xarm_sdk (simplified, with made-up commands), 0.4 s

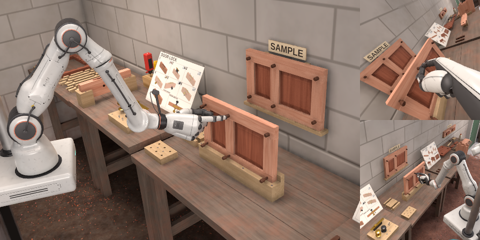R 737 93 268, 72 64 -29, 63 -77 -11, 0, tips 46 111 134, 41 158 171, 8 57 91, -14 54 83, -31 53 77. Base. Camera 366 -1382 1044, 16 87 -46, 97 -23 -10
arm.set_servo_cartesian([736.7, 93.5, 268.3, -159.3, -72.1, 19.9])
arm.set_gripper_position(0)
arm.move_thumb(46.4, 111.1, 134.1)
arm.move_index(41.1, 158.2, 171.4)
arm.move_middle(8.1, 56.9, 90.9)
arm.move_ring(-13.8, 53.6, 83.3)
arm.move_little(-31.3, 53.1, 76.9)
base.move(0.0, 0.0, 0.0)

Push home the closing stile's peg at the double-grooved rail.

arm.set_servo_cartesian([679.9, 119.3, 267.8, -158.8, -72.0, 21.8])
arm.move_thumb(47.0, 110.8, 133.9)
arm.move_index(41.0, 154.6, 173.0)
arm.move_middle(8.0, 56.6, 91.0)
arm.move_ring(-13.9, 53.1, 83.5)
arm.move_little(-30.7, 53.0, 77.0)
base.move(0.4, 0.2, 0.0)
